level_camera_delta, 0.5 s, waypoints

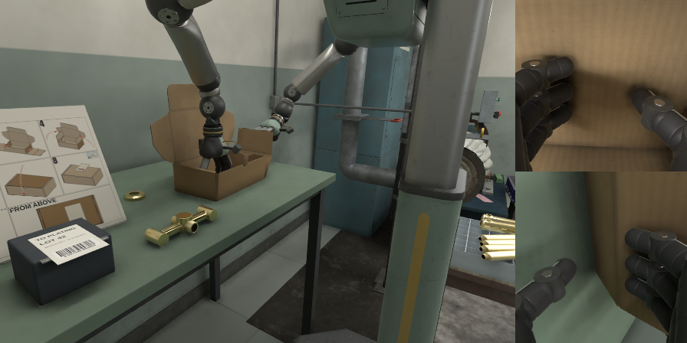R 8 258 1186, -43 57 -70, -31 -82 -48, 40, tips 0 -30 145, 23 28 147, 0 28 146, -23 28 146. L -131 316 963, 0 100 0, -53 0 -85, 49, tips 0 34 145, 23 -31 146, 0 -32 146, -23 -32 146. Base. Camera 336, 1 28 96, 100 -2 0

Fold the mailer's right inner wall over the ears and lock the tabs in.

R461484441507500496499t500500500i500500500m500500500r500500500 L501507498499500499501t500499500i500498501m500500501r500500500 B500500500
